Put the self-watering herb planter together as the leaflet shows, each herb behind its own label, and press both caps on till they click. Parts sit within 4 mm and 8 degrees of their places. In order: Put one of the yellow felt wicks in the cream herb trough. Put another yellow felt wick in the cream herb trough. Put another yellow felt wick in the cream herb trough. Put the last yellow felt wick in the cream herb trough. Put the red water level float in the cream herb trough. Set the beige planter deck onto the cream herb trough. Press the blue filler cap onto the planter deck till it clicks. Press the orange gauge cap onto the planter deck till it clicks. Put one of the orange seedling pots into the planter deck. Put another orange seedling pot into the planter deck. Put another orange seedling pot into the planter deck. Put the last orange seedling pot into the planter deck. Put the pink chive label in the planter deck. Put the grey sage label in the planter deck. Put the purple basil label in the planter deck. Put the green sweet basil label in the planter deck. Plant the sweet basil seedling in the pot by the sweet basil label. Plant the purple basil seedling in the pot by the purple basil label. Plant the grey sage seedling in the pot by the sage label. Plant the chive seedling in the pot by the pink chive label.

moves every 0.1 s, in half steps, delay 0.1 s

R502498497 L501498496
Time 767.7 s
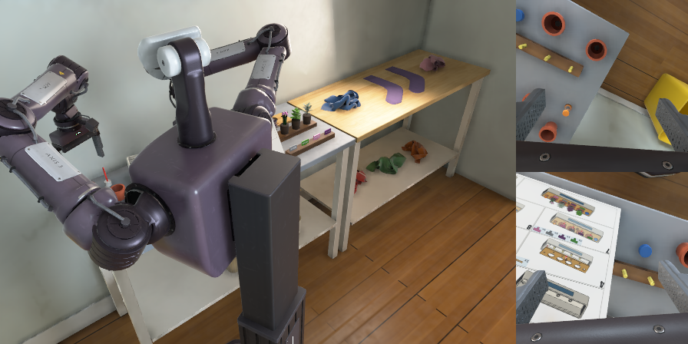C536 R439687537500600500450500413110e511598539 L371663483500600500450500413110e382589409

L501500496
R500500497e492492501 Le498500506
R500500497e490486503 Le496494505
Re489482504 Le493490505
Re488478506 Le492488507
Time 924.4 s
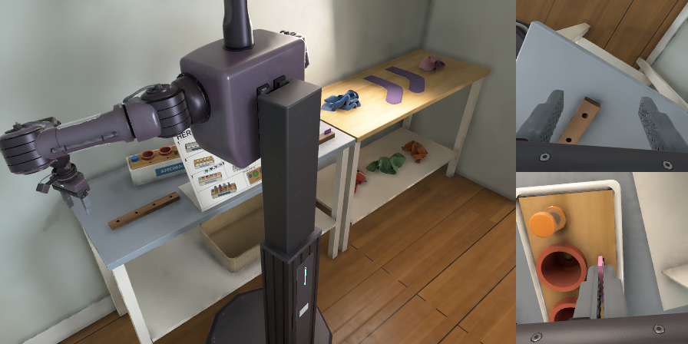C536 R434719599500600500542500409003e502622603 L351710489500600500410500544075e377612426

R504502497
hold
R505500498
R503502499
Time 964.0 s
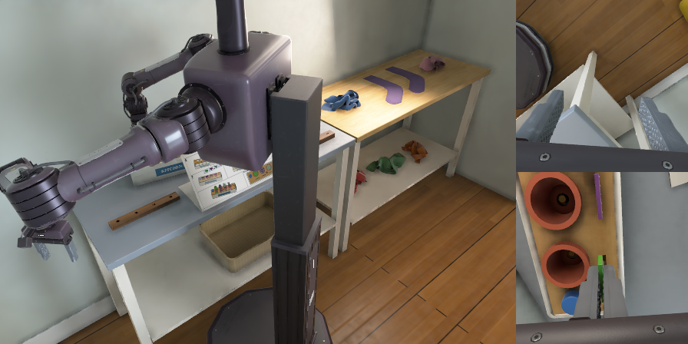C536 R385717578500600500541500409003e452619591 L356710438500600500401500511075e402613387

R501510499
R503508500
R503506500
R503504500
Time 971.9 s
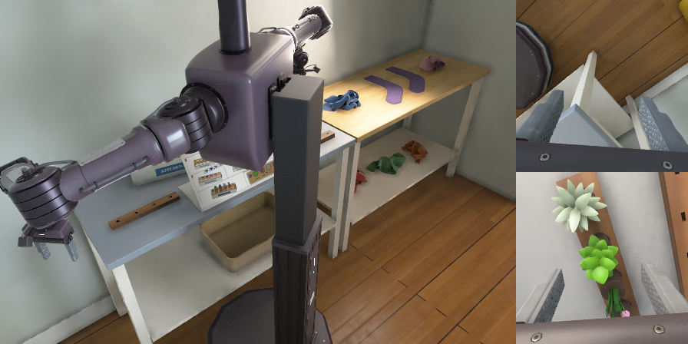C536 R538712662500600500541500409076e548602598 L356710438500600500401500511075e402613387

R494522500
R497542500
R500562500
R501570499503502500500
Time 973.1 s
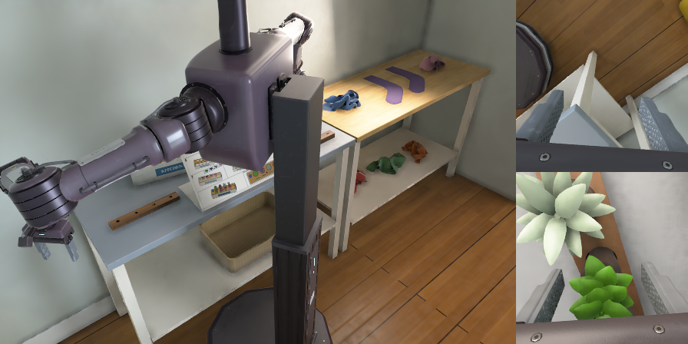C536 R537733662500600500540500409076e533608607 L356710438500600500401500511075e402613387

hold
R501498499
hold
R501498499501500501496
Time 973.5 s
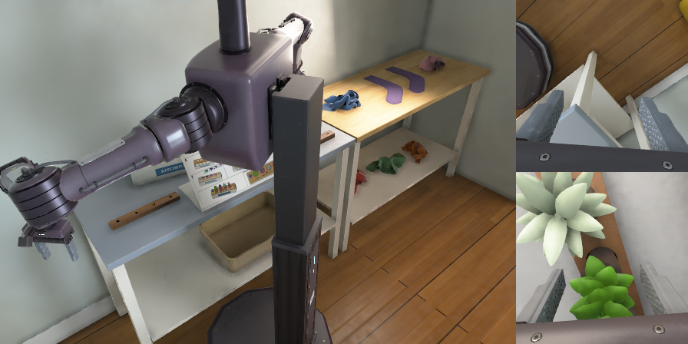C536 R537733662500600500540500409072e533609607 L356710438500600500401500511075e402613387

R500498497501500501496
R500498497500500500496
R500498497500500500496
R501498499500500500496
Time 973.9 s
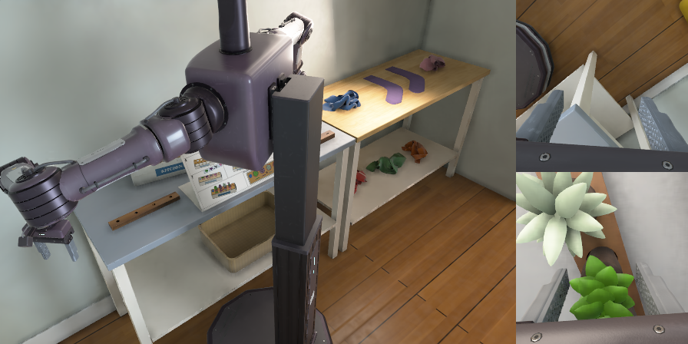C536 R536733662500600500540500409064e533609607 L356710438500600500401500511075e402613387

R501496499500500500496
R500496497501500499496
R500498497501500499496
R503498497500500500496
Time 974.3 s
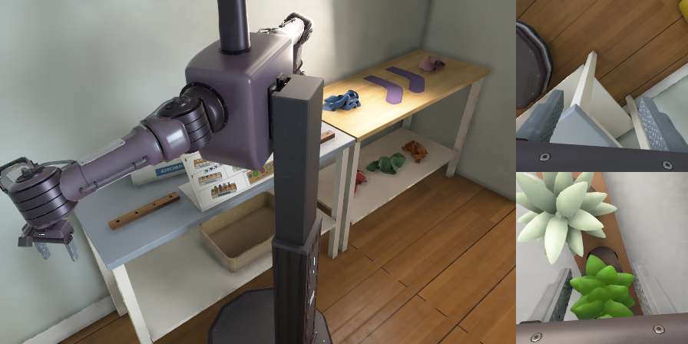C536 R536733662500600500540500409056e533608607 L356710438500600500401500511075e402613387

R503498497500500500496
R500498497500500500496
R500498497
R500498497500500500496
hold
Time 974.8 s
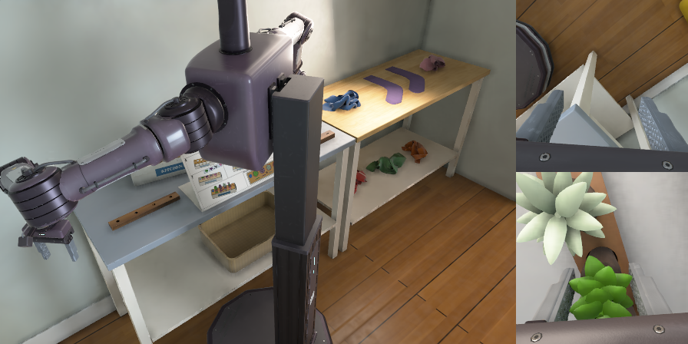C536 R537733662500600500540500409052e533609607 L356710438500600500401500511075e402613387

R501498499500500500506
hold
hold
hold
R500480497
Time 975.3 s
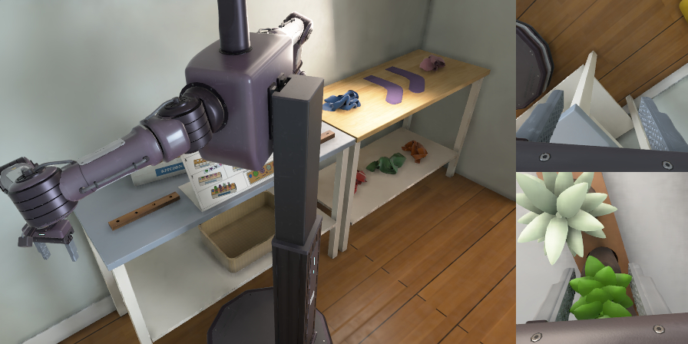C536 R537733662500600500540500409051e533609607 L356710438500600500401500511075e402613387

R499456499
R492430500e543476481
R479414501500500500506e538470482
R452410508e520480489
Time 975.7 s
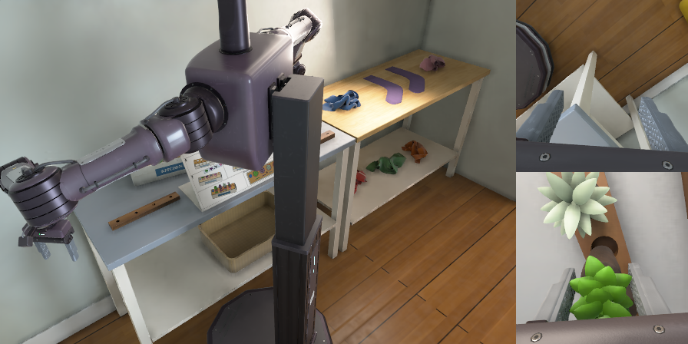C536 R535722663500600501540500408051e540605604 L356710438500600500401500511075e402613387

R419420514
R394446514
R380474505
R377486483
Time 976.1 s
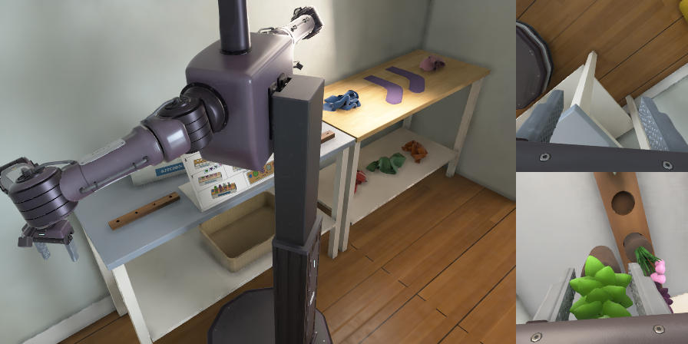C536 R516708666500600500540500409051e541603603 L356710438500600500401500511075e402613387

R383488457
R392486438
R395486429
R395486429
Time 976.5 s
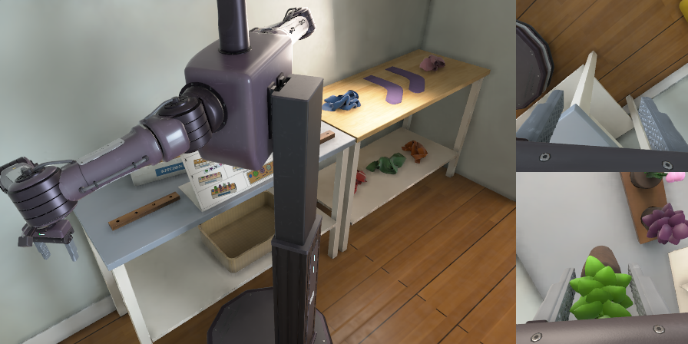C536 R491705657501600501540500408051e536604606 L356710438500600500401500511075e402613387

R394488431
R392488432
R395488432
R396488431
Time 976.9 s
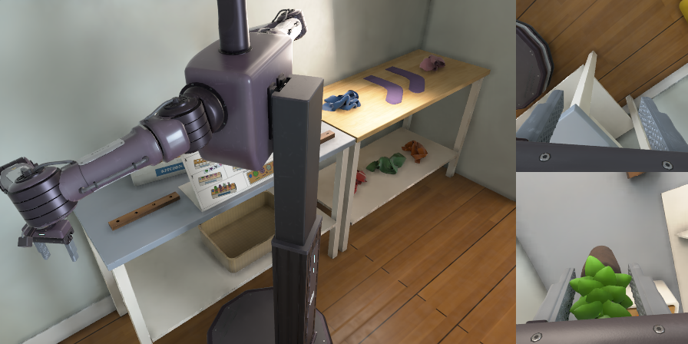C536 R467703642501600500540500408051e529606608 L356710438500600500401500511075e402613387

R395488429e429508519
R396486431e419504514
R395486432
R396496431
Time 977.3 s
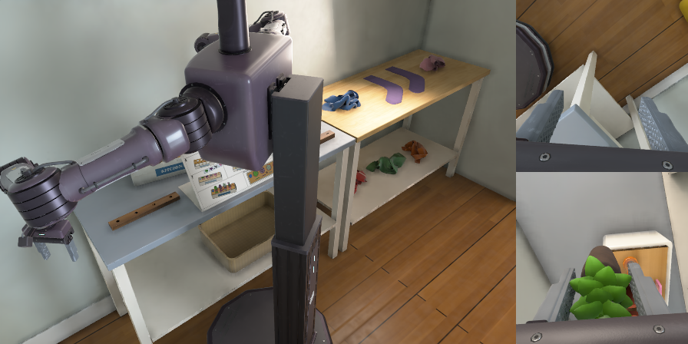C536 R443700627501600500540500408051e514608612 L356710438500600500401500511075e402613387

R396502431
R396508431500498503500
R395510432
R396510431e386508471
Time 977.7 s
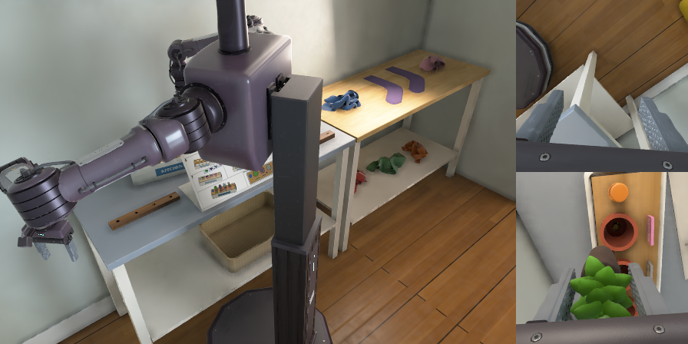C536 R420702612500600500541500409051e493611612 L356710438500600500401500511075e402613387

R396510431e385502462
R396508433e385508450
R399508433e385498439
R410510439e396484433
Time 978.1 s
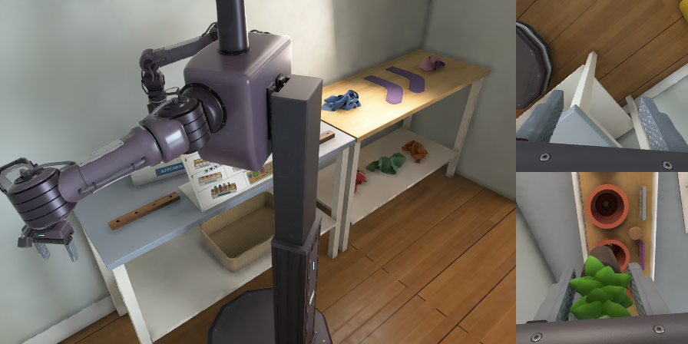C536 R396704597500600500541500409051e469613604 L356710438500600500401500511075e403613387

R426510452e415492435
R451514467
R473518481
R492514494
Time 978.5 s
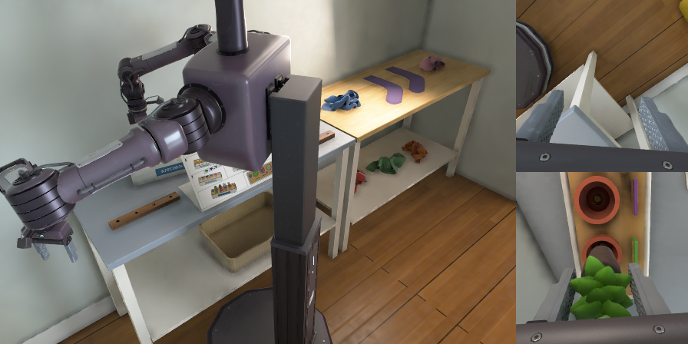C536 R381708587500600500541500409051e451611591 L356710437500600500401500511075e403613387

hold
hold
R504498499
hold
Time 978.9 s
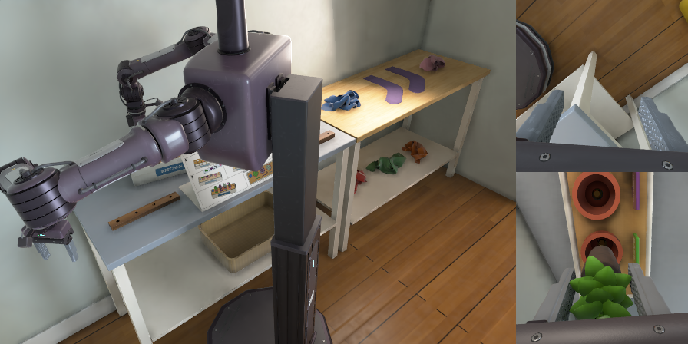C536 R380709587499600500541500409051e450612590 L356710438500600500401500511075e403613387

hold
R504498501
R506498503
hold
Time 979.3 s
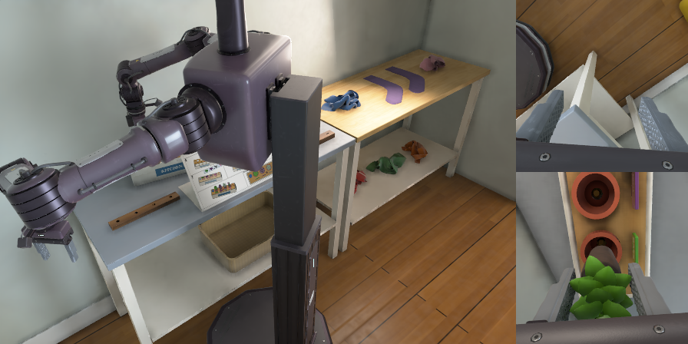C536 R380709587500600500541500409051e450612590 L356710438500600500401500511075e403613387

hold
hold
R506504500
R506514500
R504528501
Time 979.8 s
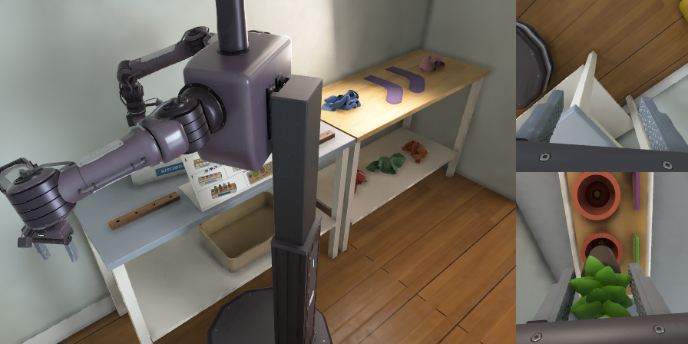C536 R380709587500600500541500409051e450613590 L356710438500600500401500511075e403613387

R503538500
R503542500
R504542501
R503532500
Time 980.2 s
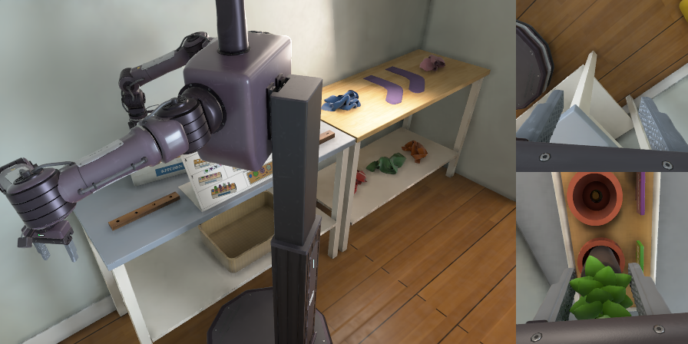C536 R380717587500600500541500409051e449617588 L356710438500600500401500511075e403613387

R503520500
hold
R506500500
hold
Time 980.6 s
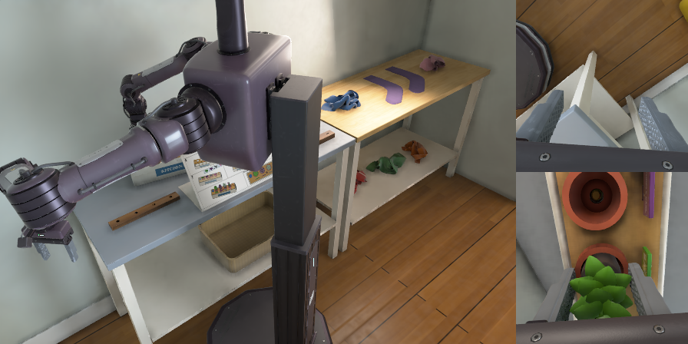C536 R380722587500600500541500409051e448620586 L356710438500600500401500511075e403613387

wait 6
R506500500500500500510
R504500501500500500509
hold
hold
hold
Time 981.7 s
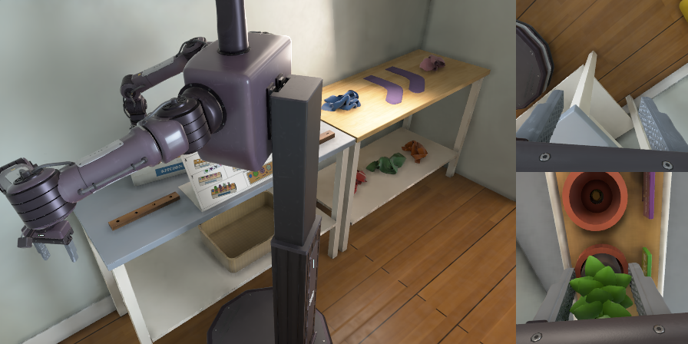C536 R380722588500600500541500409052e448620586 L356710438500600500401500511075e403613387

hold
R506492500
R506482500
R503482500
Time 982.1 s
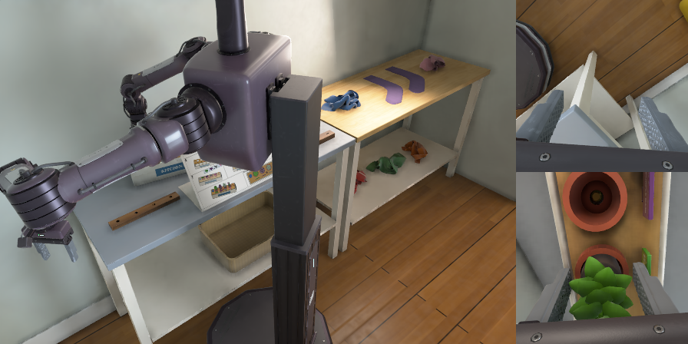C536 R380722588500600500541500409060e448620586 L356710438500600500401500511075e403613387

R504490501
hold
hold
hold
R504480499500500500516
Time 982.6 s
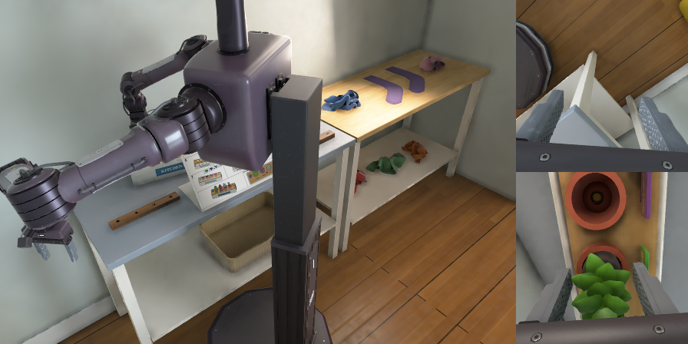C536 R380720588500600500541500409060e448619587 L356710438500600500401500511075e403613387

R507458502
R515436507
R532430513
R567454529e557468553
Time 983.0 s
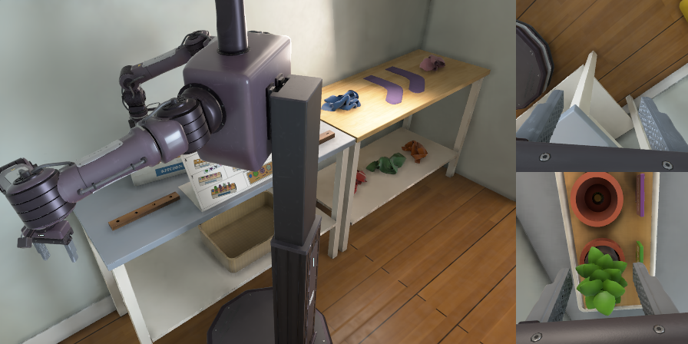C536 R381712588500600501541501409062e451614591 L356710438500600500401500511075e403613387

R603484545
R618500553
R618502553
R617502551
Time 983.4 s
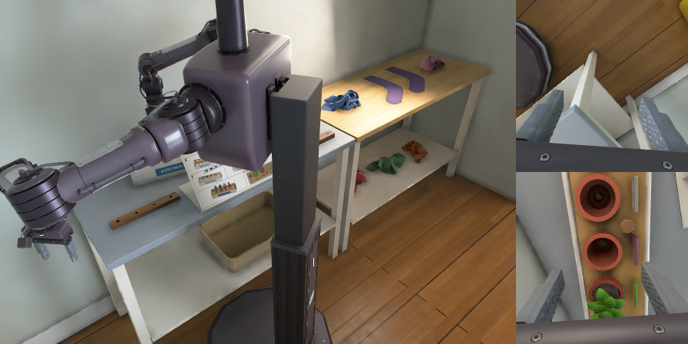C536 R400706597499600501541501409076e470609605 L356710438500600500401500511075e403613387

R617502551499500499500
R615502550
R615502550
R614502551
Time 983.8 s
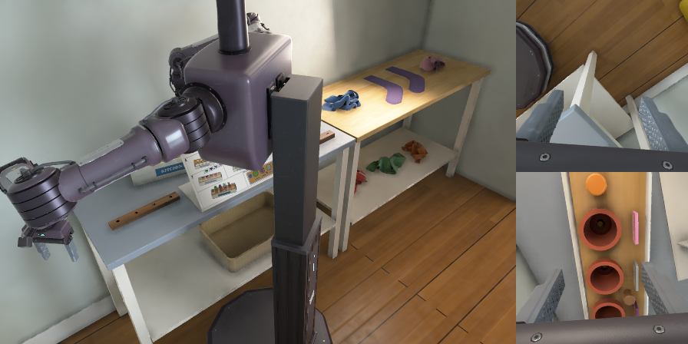C536 R426706608500600500541500409076e495608612 L356710438500600500401500511075e402613387

R615504553
R615502550
R615502550
R615502550
